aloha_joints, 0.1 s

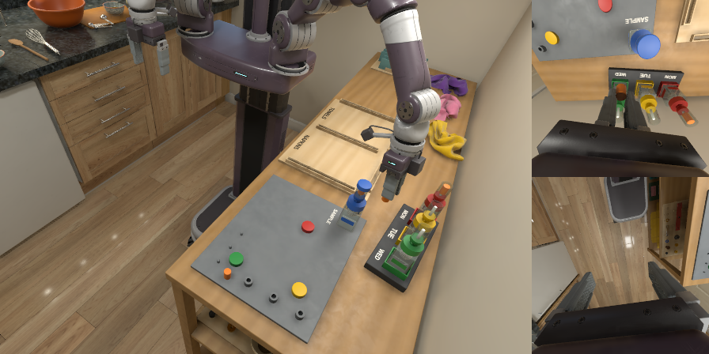R joints -13 -5 26 120 0 39 13, 326 -127 1196, 0 0 -100, 0 100 0, 94. L joints 61 37 19 80 -3 35 17, 296 624 1107, 5 15 -99, -97 26 -1, 18. Torso joints 890. Base. Camera 940 590 1641, -65 -31 -69, -52 85 10
[1.059, 0.647, 0.330, 1.396, -0.054, 0.617, 0.291, 0.19, -0.224, -0.094, 0.458, 2.093, 0.003, 0.686, 0.222, 1.00, 0.890, 0.000, 0.000, 0.000]

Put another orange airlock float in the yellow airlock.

[1.181, 0.757, 0.255, 1.241, -0.030, 0.729, 0.149, 0.15, -0.224, -0.094, 0.458, 2.093, 0.001, 0.686, 0.224, 1.00, 0.890, 0.000, 0.000, 0.000]
